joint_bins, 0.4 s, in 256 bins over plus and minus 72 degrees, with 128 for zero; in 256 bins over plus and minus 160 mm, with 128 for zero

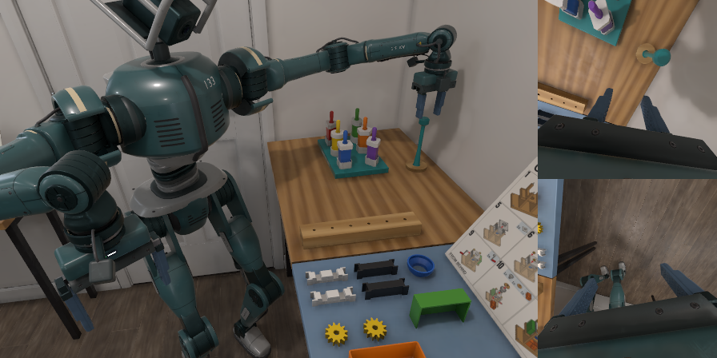R joints 95 65 -83 112 -84 100 -133, 413 -298 245, 0 0 -100, 0 -100 0, 110. L joints 91 85 -78 69 -95 103 -41, 369 640 243, -1 0 -100, 40 91 0, 50. Torso joints 408. Base. Camera 838 -333 660, -68 51 -53, 64 77 -7

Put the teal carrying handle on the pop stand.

128 128 128 128 128 128 128 255 125 131 129 105 124 124 99 116 128 128 128 128
